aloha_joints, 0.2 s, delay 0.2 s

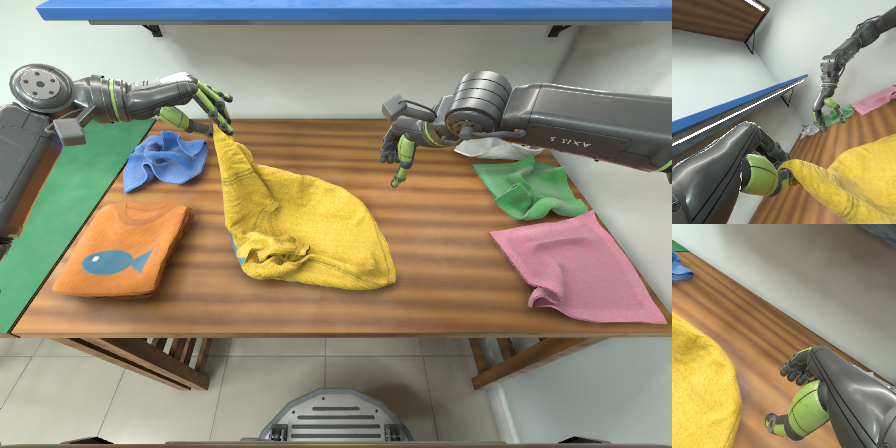R joints 99 44 -100 105 -112 55 -113, 541 -110 107, -2 21 -98, 99 14 1, 55, tips 15 12 124, 21 82 125, 4 82 125, -12 82 121, -28 84 109. L joints 53 50 -31 86 119 -63 -47, 541 198 196, 19 -58 -79, -35 71 -61, 0, tips 15 -39 125, 22 -52 126, 6 -48 125, -12 -47 122, -28 -87 110. Torso joints 307. Base. Head 0 52. Camera 98 1 489, 62 0 -78, 0 -100 0
[0.929, 0.881, -0.545, 1.509, 2.075, -1.103, -0.816, 0.00, 0.015, -0.039, 0.125, 0.022, -0.052, 0.126, 0.006, -0.048, 0.125, -0.012, -0.047, 0.122, -0.028, -0.087, 0.110, 1.736, 0.764, -1.753, 1.831, -1.953, 0.954, -1.979, 0.58, 0.015, 0.012, 0.124, 0.021, 0.082, 0.125, 0.004, 0.082, 0.125, -0.012, 0.082, 0.121, -0.028, 0.084, 0.109, 0.307, 0.000, 0.000, 0.000, -0.001, 0.899]

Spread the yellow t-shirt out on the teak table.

[1.002, 0.853, -0.526, 1.540, 2.138, -1.108, -0.776, 0.00, 0.021, -0.081, 0.100, 0.018, -0.025, 0.112, 0.006, -0.037, 0.119, -0.012, -0.047, 0.122, -0.028, -0.088, 0.109, 1.711, 0.820, -1.727, 1.873, -1.941, 0.898, -1.942, 0.58, 0.015, 0.012, 0.124, 0.021, 0.082, 0.126, 0.004, 0.083, 0.125, -0.012, 0.083, 0.121, -0.028, 0.083, 0.110, 0.306, 0.000, 0.000, 0.000, 0.001, 0.899]
